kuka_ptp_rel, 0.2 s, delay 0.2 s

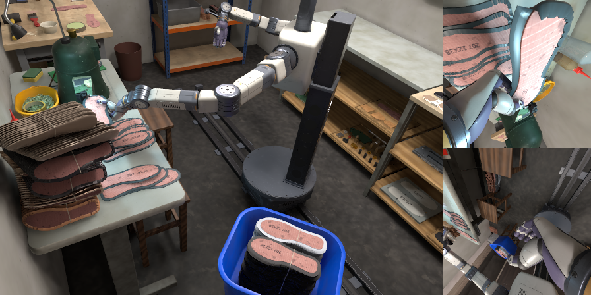R joints 65 43 -53 82 -59 90 -81, 533 -113 923, -42 91 2, 12 7 -99, 47, tips 15 15 124, 21 77 125, 5 77 125, -12 78 122, -27 80 109. L joints 71 79 -73 60 -71 33 -34, 645 709 909, 100 1 6, -5 -11 99, 1, tips 13 -33 125, 22 -47 125, 4 -51 124, -13 -46 121, -28 -49 109. Torso joints 542. Base. Camera -275 1541 1706, 31 -69 -65, -89 -45 6

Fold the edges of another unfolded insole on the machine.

R: GRIP(47.2)
L: PTP_REL {A1 -1.01, A2 0.38, A3 1.03, A4 0.07, A5 3.61, A6 1.25, A7 -4.57}
L: GRIP(0.2)
L: SET_thumb({thumb_x 1.0, thumb_y -0.3, thumb_z -0.3})
L: SET_index({index_x 0.4, index_y -1.3, index_z 1.4})
